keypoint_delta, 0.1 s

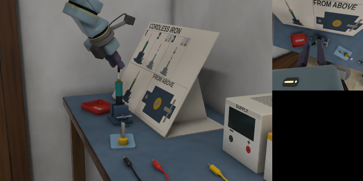R -48 187 995, 43 81 41, 69 0 -73, 23. Camera 359, 0 26 97, 100 0 0

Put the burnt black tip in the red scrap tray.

R498500502
